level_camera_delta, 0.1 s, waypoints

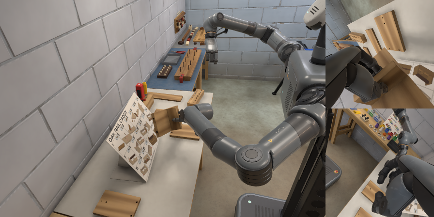R 249 516 1182, 0 100 0, -14 0 -99, 7, tips 17 30 108, 25 62 109, 6 44 75, -13 40 67. L 13 674 874, -86 37 36, -51 -46 -73, 9, tips 17 -32 123, 25 -58 125, 6 -57 125, -13 -56 121. Base. Camera 892, -5 57 82, 100 8 0

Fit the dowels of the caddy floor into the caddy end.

R500500499500501499501t500500500i500500500m500500500r500500499 L504500520484502510491t507453472i497530484m500514493r500507497 B500500500
